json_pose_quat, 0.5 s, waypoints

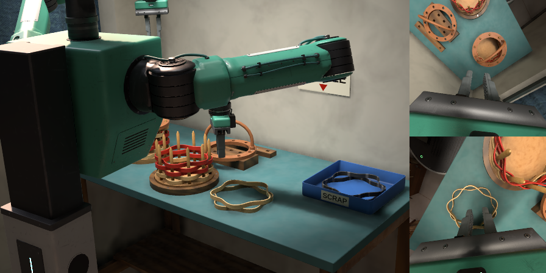R 442 -118 149, 0 0 -100, 76 65 0, 20. L 653 288 442, 0 -1 -100, -55 83 -1, 24. Base. Camera -890 -1016 746, 77 55 -32, 57 -82 -4
{"right": {"position": [0.442, -0.118, 0.149], "rotation": [0.001, -0.417, -0.909, 0.002], "gripper": 0.020}, "left": {"position": [0.653, 0.288, 0.442], "rotation": [0.001, 0.289, -0.957, 0.004], "gripper": 0.024}, "base": [0.000, 0.000, 0.000]}

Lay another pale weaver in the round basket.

{"right": {"position": [0.427, -0.260, 0.059], "rotation": [0.001, -0.402, -0.916, 0.003]}, "left": {"position": [0.653, 0.287, 0.442]}}
